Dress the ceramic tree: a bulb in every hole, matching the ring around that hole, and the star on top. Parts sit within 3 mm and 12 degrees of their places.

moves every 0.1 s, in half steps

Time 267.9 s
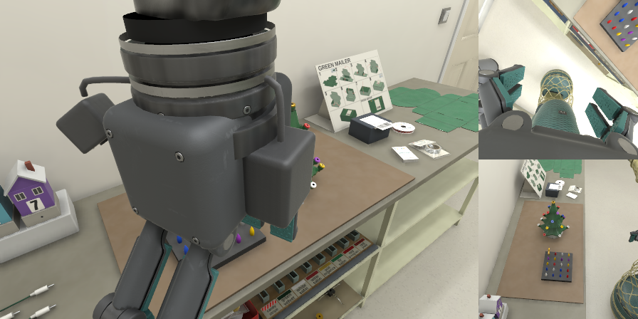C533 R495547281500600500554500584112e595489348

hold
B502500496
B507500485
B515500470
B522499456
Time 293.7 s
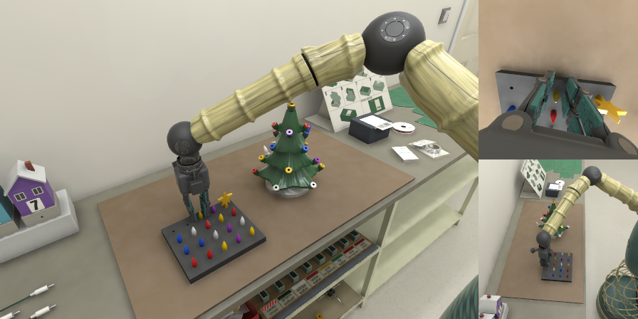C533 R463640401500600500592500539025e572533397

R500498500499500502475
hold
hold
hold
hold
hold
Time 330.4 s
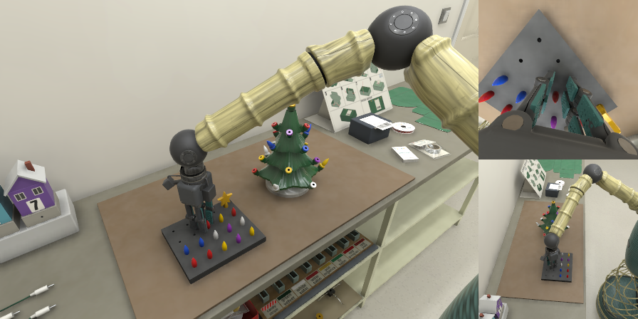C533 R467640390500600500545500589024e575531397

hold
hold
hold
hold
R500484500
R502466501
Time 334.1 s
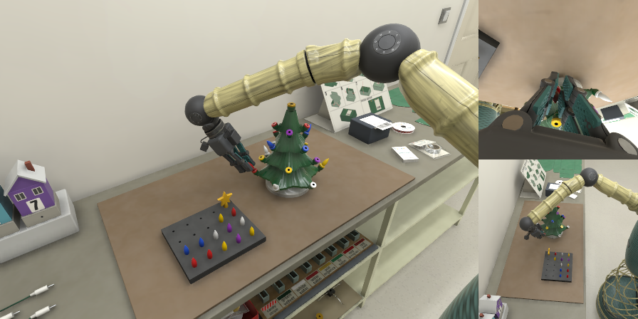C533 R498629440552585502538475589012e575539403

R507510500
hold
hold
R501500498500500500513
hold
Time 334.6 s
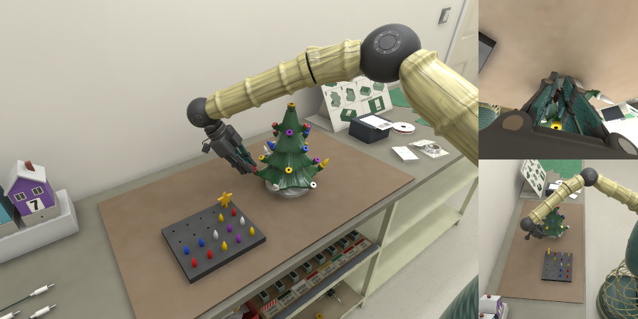C533 R499631440552585502538475589014e575539403

R500500500
hold
hold
R494488498
R485474497
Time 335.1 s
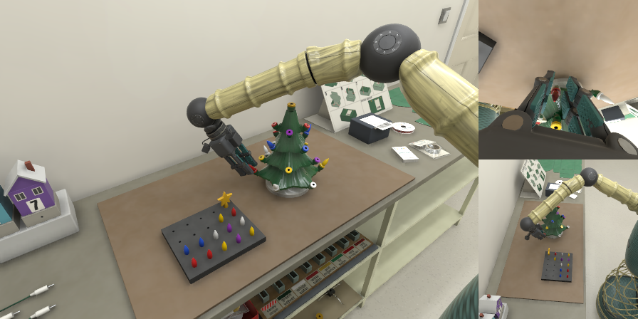C533 R498630440552585502538475589025e575539403

R472460489499498504500e492492490
R463452476501500510500e498484489
R457450460500500514500e505474484
R455454444499500521500e513466484
R454464427500500526500e523460486
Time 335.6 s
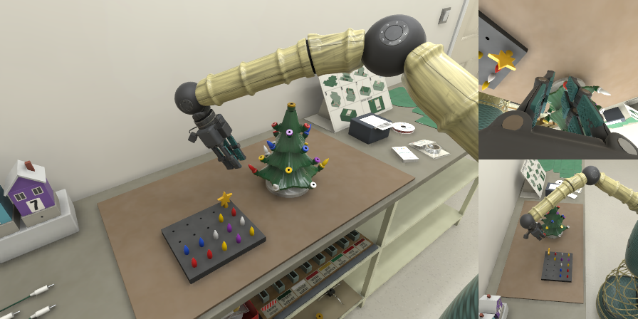C533 R488618432543590502540479589025e575534399

R458476418499500528500e531460489
R464488412498500529500e533464493
R466502409498500529500e535468497
R472518410496500531500
R478532416496500531500
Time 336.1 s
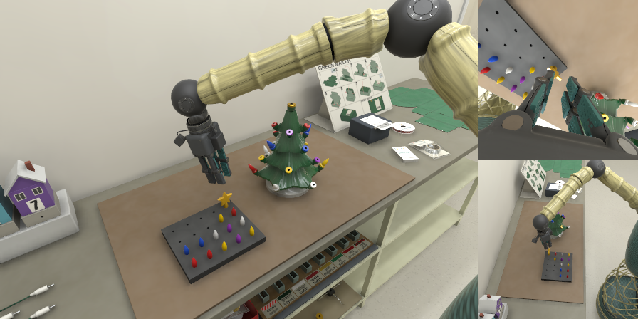C533 R479617409518598501543491590025e583525397

R484538430497502527500
R487536446499502521500
R491528466497500515500e512504510
R496518481499500509500e511506512
R500510493499500504500e506504506
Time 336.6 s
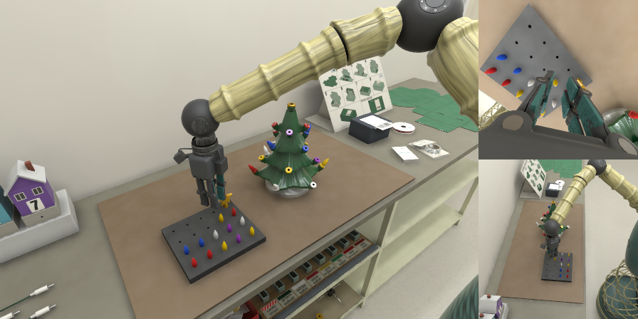C533 R475624396501600500545499589025e587523398

hold
hold
hold
hold
hold
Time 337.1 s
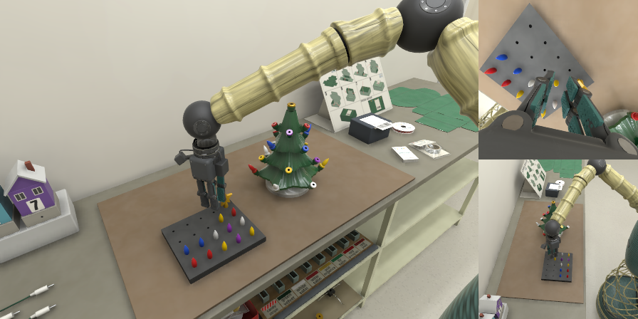C533 R476625396500600500545500589025e587523399

R500526500
R500552500
R500564500
R500556500e487526513
R501538498e492520512
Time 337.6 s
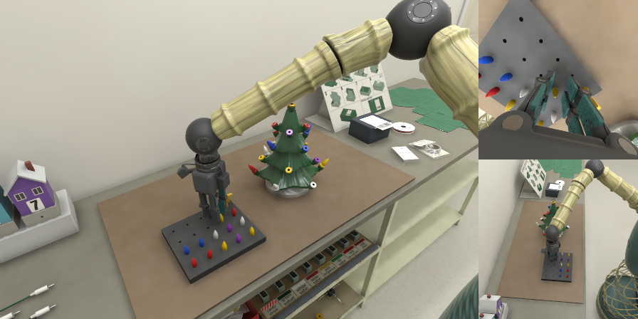C533 R475637396500600500545500589025e584528400

R500520500e497510505
R500506500e500502500
hold
R500500500500500500475
R500500500
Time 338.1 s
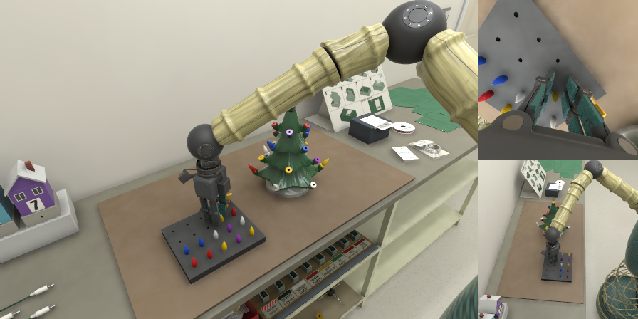C533 R476640396500600500545500589022e583529401

hold
hold
hold
hold
R500484500
R500466500
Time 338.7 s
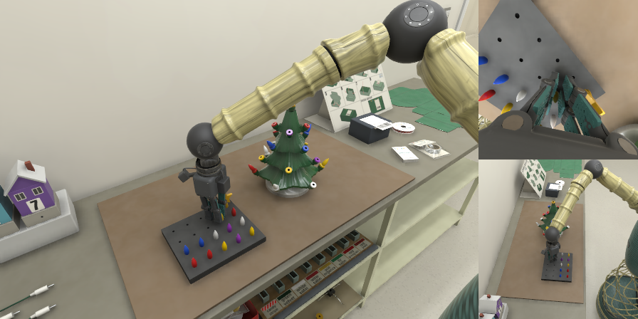C533 R476637396500600500545500589012e583529401

R505444508498500503500
R509430520
R515422539494500506500e551486517
R520422554493500507500e561496528
R525432571490500508500e564506534
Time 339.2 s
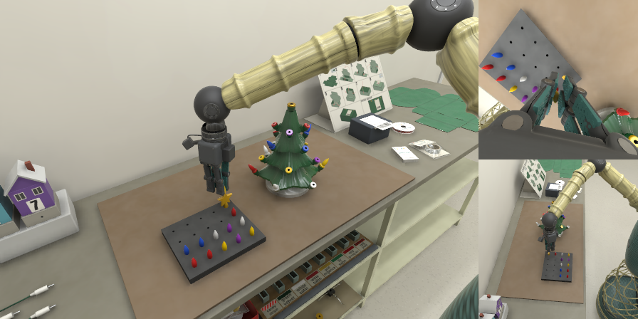C533 R479618406495600496544506589012e595524403

R530442582490500508500e561514535
R531454592490500508500e560520537
R535464597492500509500e557526537
R537472601492500509500e554530538
R539480602492500509500e549534534
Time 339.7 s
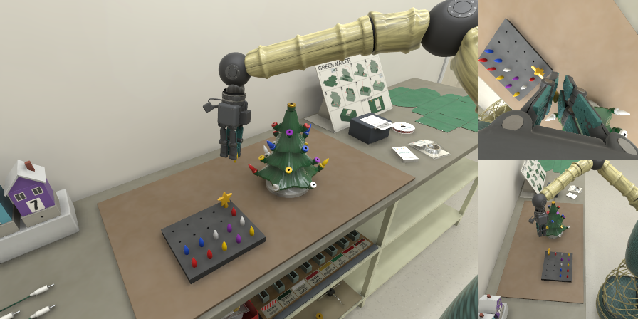C533 R489608431487598487543518588012e610530413

R542486601492500509500e547536533
R545494599492500509500e546540532
R551498598492500509500e547540531
R556500596492500509500e546540528
R564502589492500509500e550536526
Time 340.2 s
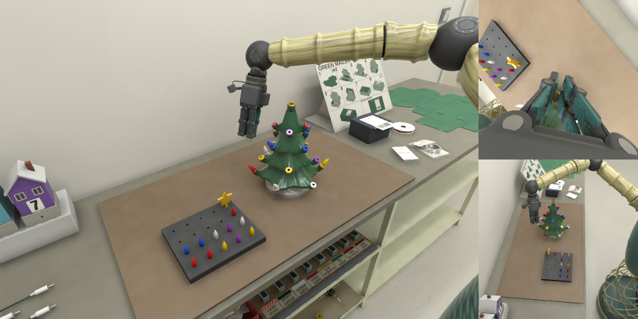C533 R503607458479595479541529586012e623541422

R572506580492500509500e556536524
R581508567492500509500e568534520
R589508553492500509500e577530517
R596506532493500507500e592524510
R601502511493500507500
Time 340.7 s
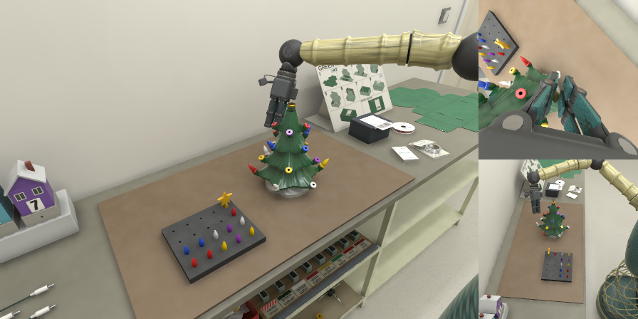C533 R526609472471591472539538584012e643549427

R599502483490500508500
R591504466490500508500
R572506459491500506500
R552502460492500505500e571514489
R531502470
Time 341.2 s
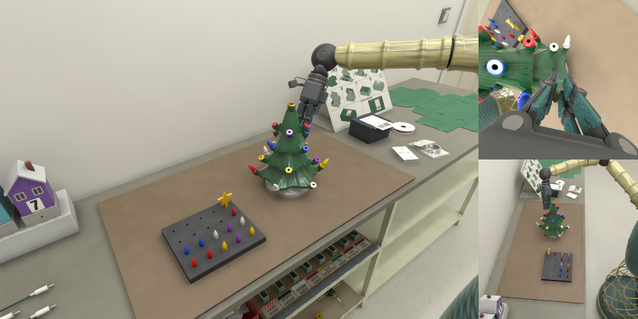C533 R546610464465587466536546581012e669552424

R516502482497498501500
R504502491
R499500497499500502500
hold
hold
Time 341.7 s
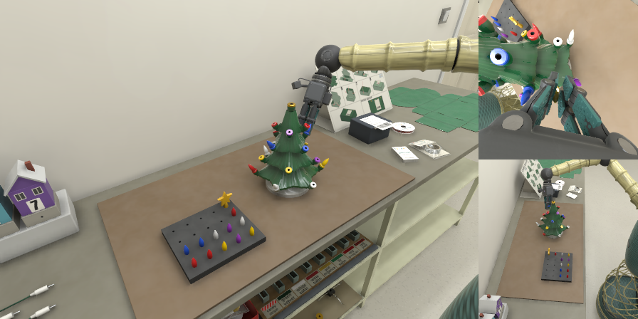C533 R548610462464586465535548581012e672553424

hold
hold
R499502497501500498500
R502504494501500496500
R503506492501498496500
R501508491501498496500
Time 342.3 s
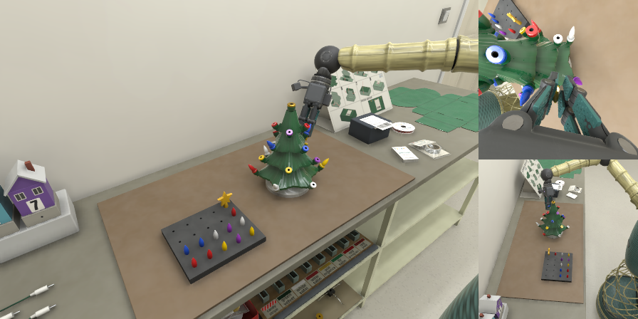C533 R548611461466587465536547581012e672553423

R498508492
R494508494
R494510494
R496510495
R496510495
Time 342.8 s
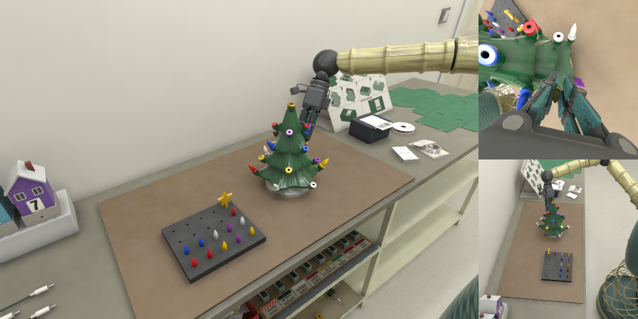C533 R547614460467588465536546581012e671553424

R496508495
R498506496
hold
hold
R498500499500500500513
hold
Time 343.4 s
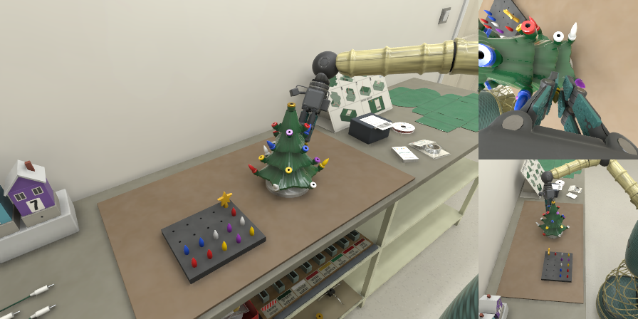C533 R547615460467588465536546581014e671553424

hold
hold
R503492502
R507478507
R505462515503498499500
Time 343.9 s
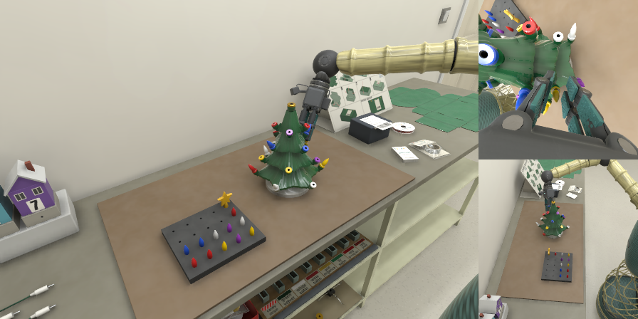C533 R548613461467588465536546581025e671552423

R490450522506494499500e480488501
R468446527508490498500
R444452528510486499500
R422460521513484499500
R404468512516480498500
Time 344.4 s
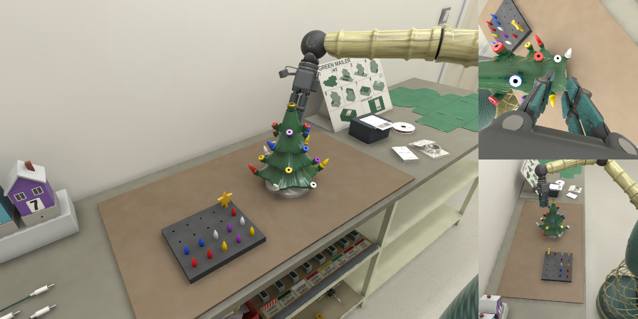C533 R537600467471590468528540587025e657547425

R396480499518478498500e394482502
R393490485518480498500e397488500
R399500468517480497500
R406506450517478497500
R415514433517478497500e432482487
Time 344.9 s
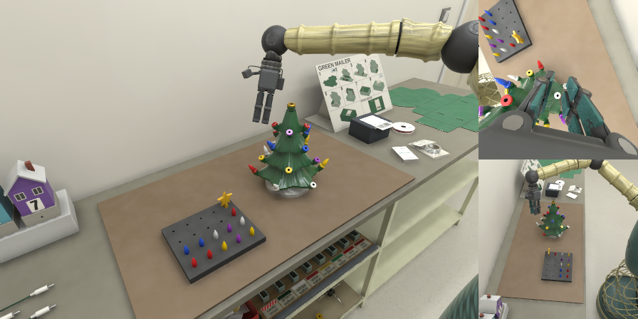C533 R511598462480595477510525596025e631543423

R426520419514478497500e447484487
R441526411514478497500e459482485
R452530405515478495500e465480484
R461532398513478494500e468480484
R467534397510478495500e466480483
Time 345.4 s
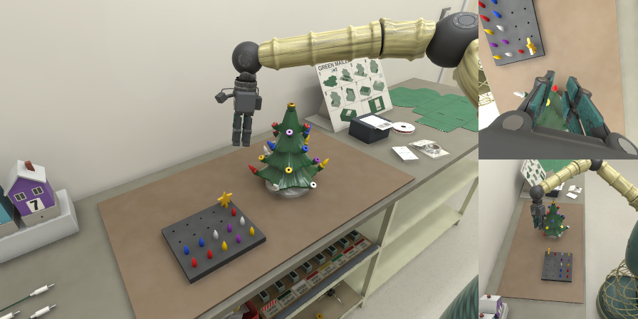C533 R496604440487598486492513599025e618537419

R472538396510478495500e464480482
R475540395512476493500e460482481
R477546397512476493500e453486481
R475552403510478492500e448490481
R478550416510480492500e448494481
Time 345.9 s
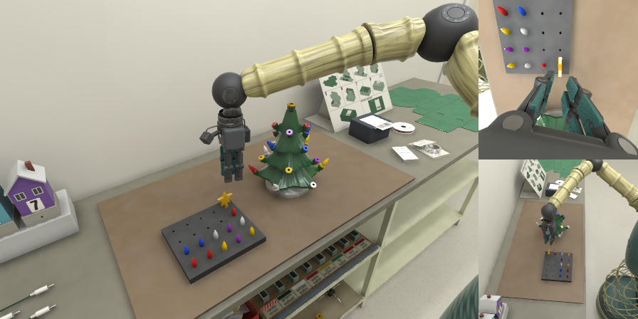C533 R488617410496600496470503595025e607533414

R480542432506482494500
R487532451503488495500
R492522471502492497500
R496510488
R498502496
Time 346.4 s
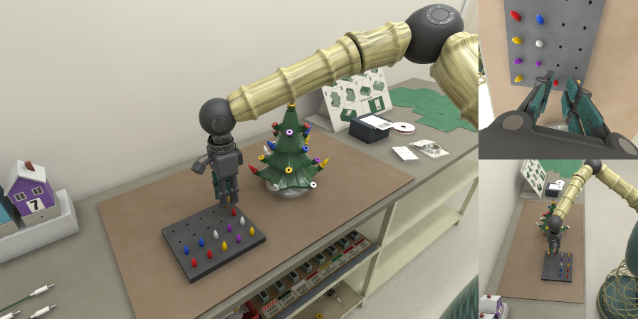C533 R484625399500600500460500592025e598533411

hold
hold
hold
hold
R501526498
R501552498
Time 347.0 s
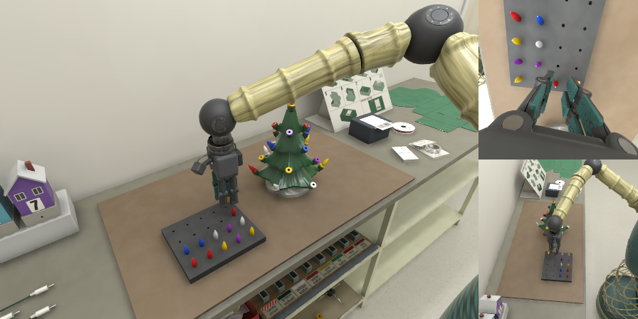C533 R484627398500600500460500592025e598533411

R501562498e488526511
R500556500e490528512
R501540498e493518507
R501522498e495508504
Re499502502
